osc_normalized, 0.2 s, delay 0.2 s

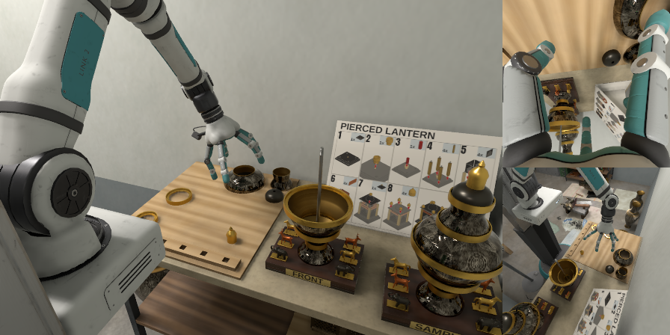R 599 -46 177, 7 -39 -92, 48 -80 37, 145, tips 0 -81 147, 108 -35 134, 47 65 147, -47 65 147, -113 -36 129. Base. Camera -187 -435 641, 80 36 -48, 38 -92 -5

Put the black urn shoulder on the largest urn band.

[0.119, 0.108, -0.059, 0.081, -0.001, 0.127, -0.95, 0.000, 0.000, 0.000, 0.000, 0.000, 0.000, 0.000, 0.000, 0.000, 0.000, 0.000, 0.000, 0.000, 0.000, 0.000, 0.000, 0.000, 0.000]
